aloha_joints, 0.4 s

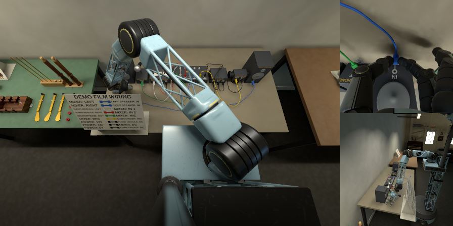R joints -37 77 20 82 93 -34 -151, 615 557 46, 38 0 -92, 0 100 0, 8, tips 0 -18 175, 30 93 177, 0 13 177, -30 94 177. Torso joints 778. Base. Head 0 69. Camera -4 204 1103, 36 0 -93, 0 -100 0
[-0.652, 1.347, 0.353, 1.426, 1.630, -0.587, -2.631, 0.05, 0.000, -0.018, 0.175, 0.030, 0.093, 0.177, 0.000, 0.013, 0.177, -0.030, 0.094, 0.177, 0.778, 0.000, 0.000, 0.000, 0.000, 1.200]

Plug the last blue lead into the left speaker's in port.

[-0.638, 1.351, 0.357, 1.412, 1.633, -0.582, -2.670, 0.00, 0.000, -0.005, 0.170, 0.030, 0.094, 0.176, 0.000, -0.008, 0.168, -0.030, 0.094, 0.177, 0.778, 0.000, 0.000, 0.000, 0.000, 1.198]
